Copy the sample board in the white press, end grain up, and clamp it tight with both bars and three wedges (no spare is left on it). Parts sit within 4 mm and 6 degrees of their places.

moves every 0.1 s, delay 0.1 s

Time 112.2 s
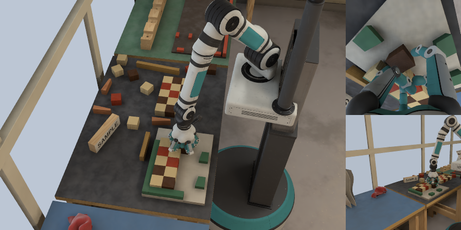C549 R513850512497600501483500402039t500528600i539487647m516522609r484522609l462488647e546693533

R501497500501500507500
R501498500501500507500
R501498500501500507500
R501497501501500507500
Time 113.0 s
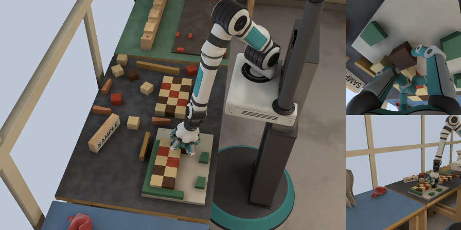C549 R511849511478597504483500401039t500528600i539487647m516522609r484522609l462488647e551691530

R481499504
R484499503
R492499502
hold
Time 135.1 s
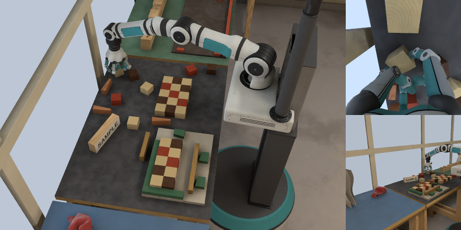C549 R428856645500600500549500413039t500528600i532490649m516522609r484522609l468490649e515761603

Ri490502498l508502499
Rl509502499
Ri491502498l509501498
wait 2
R502486499
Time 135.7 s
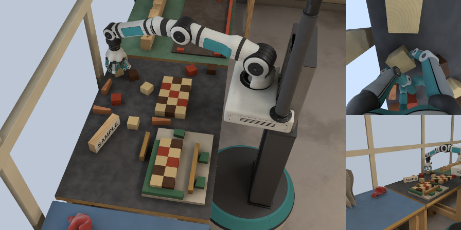C549 R427856645500600500549500413039t500528600i531491650m516522609r484522609l469491651e515761603

R502471499
R503464496501502500500
R507468489500504500500
R512478476500508500500
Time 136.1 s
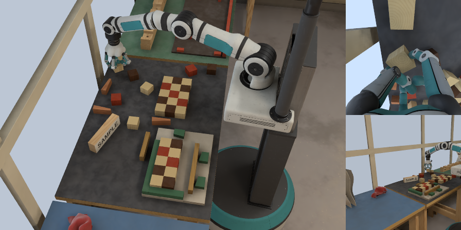C549 R428846644500600500547500412039t500528600i531491650m516522609r484522609l469491651e516753603

R518488464500513500500
R523494455500517500500
R526495448500520499500
R528496443500521499500
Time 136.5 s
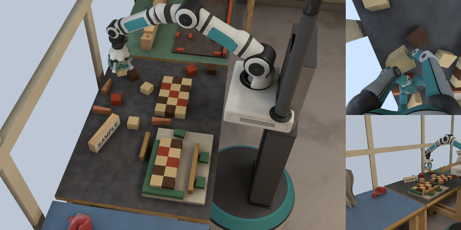C549 R436840627499600500527501404039t500528600i531491650m516522609r484522609l469491651e521733595

R529497442500521500500
R530498442499522500500
R530498442499522500500
R529497442499522499500
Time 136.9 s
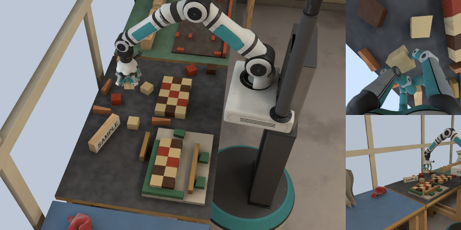C549 R448839601499600500494500400039t500528600i531491650m516522609r484522609l469491651e527717583

R529497442499522499500
R529497442500522500500
R529497442500522500500
R529497442499522500500
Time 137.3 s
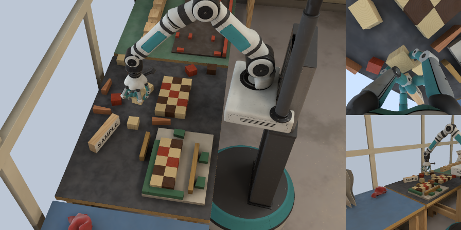C549 R460839575499600501461501408039t500528600i531491650m516522609r484522609l469491651e534707571

R529498442499522500500
R529497442499522499500
R529497443499522499500
R529497443499522500500
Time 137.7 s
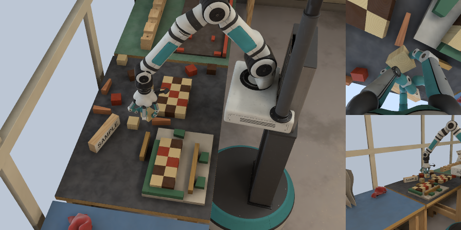C549 R471838552500600501436500423039t500528600i531491650m516522609r484522609l469491651e541701559

R529497442499522500500
R529498442499522500500
R529497442499522500500
R529497442499522499500
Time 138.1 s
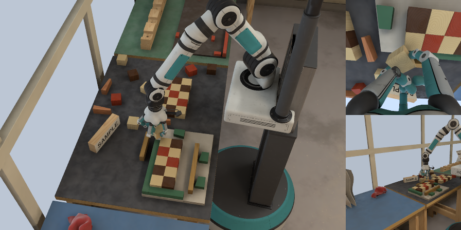C549 R485837523499600501412500452039t500528600i531491650m516522609r484522609l469491651e548698549

R529497442499522499500
R528498442499522500500
R528498442500522500500
R529497442500522500500
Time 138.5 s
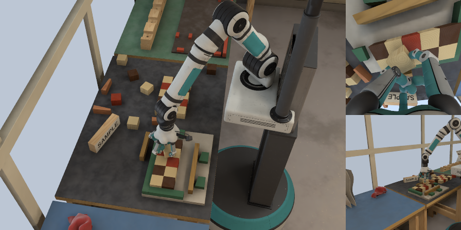C549 R497837497500600501401500483039t500528600i531491650m516522609r484522609l469491651e553698538

R528497442499522500500
R524501451498519500500
R517508466499513500500
R510509481499507500500
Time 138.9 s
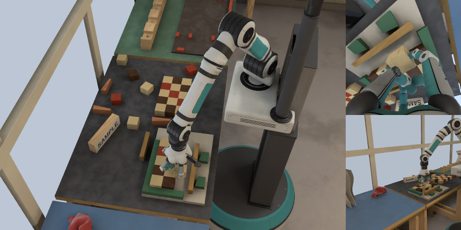C549 R508837473499600501401499513039t500528600i531491650m516522609r484522609l469491651e557701527

R504505493499503500500
hold
hold
hold
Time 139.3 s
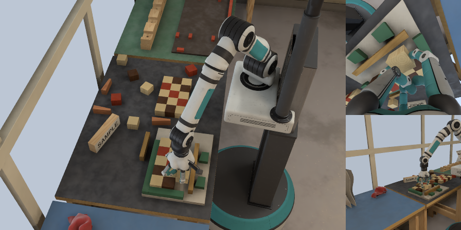C549 R509839470499600501402499518039t500528600i531491650m516522609r484522609l469491651e557703523

hold
hold
R500499502
hold
hold
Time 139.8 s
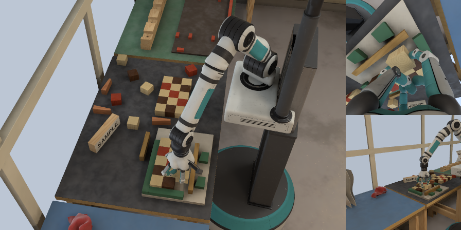C549 R509840470499600500402499517039t500528600i531491650m516522609r484522609l469491651e557703523

hold
R500508501
R500517501500499500500
R499520501
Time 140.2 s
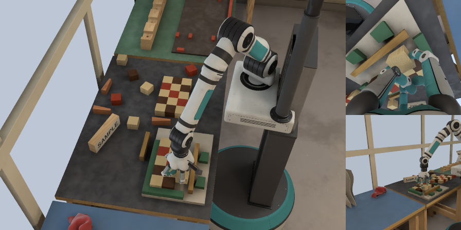C549 R509842471500600500402499517039t500528600i531491650m516522609r484522609l469491651e556704523

R499518501500499500500
R499514501
R499510501
R499505501
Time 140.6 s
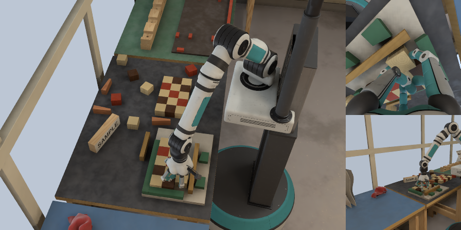C549 R508850471500600501401500516039t500528600i531491650m516522609r484522609l469491651e553708519

hold
hold
Ri508498500l495498500
Ri507498500l492497500
hold
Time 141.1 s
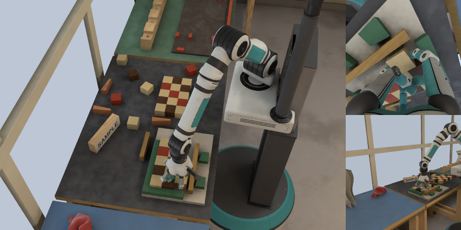C549 R508851471500600501401500516039t500528600i533491650m516522609r484522609l468490651e552709519

Ri505498499l495498499
Ri503498498l497499498
Ri503498498l498499498
Ri501499498l499499498
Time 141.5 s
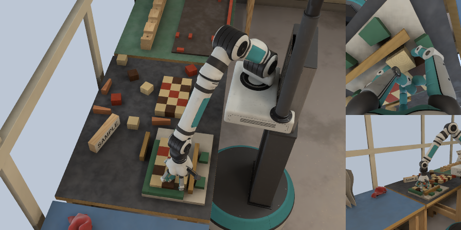C549 R508851471500600501401500516039t500528600i539488649m516522609r484522609l461488649e552709519

Ri499499498l500500498
hold
Rl500500499
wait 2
R499498495493500501500
R497497489488500501500
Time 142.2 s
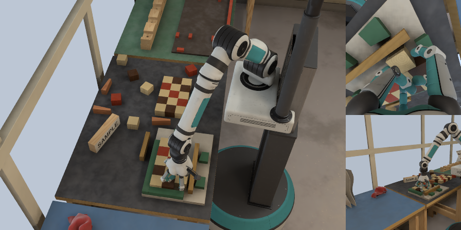C549 R508851471500600501401500516039t500528600i538487647m516522609r484522609l461488647e552709519

R495497485492500501500
R496498484497500501500
R499499489
Rl501500500
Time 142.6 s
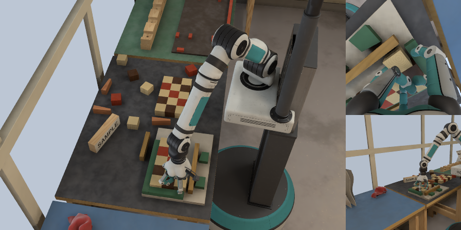C549 R506850465498599490401500516039t500528600i538487647m516522609r484522609l461487647e552709519

hold
hold
hold
R502487505501500500500
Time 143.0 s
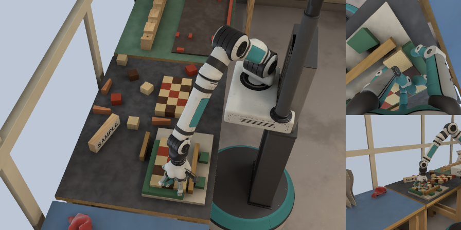C549 R506850463498599489401500516039t500528600i538487647m516522609r484522609l461487647e552710519

R502476509503500499500
R498475515505500499500
R491481521506499499500
R480490534505498499500
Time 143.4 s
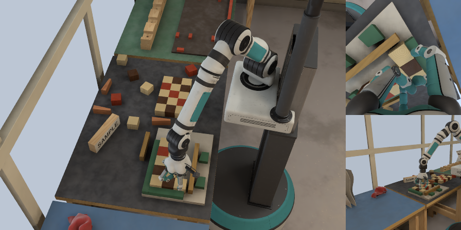C549 R506843467499600493401500516039t500528600i538487647m516522609r484522609l461487647e554705522

R471497546503497500500
R467500553501497500500
R466500555501497500500
R466501555501497500500
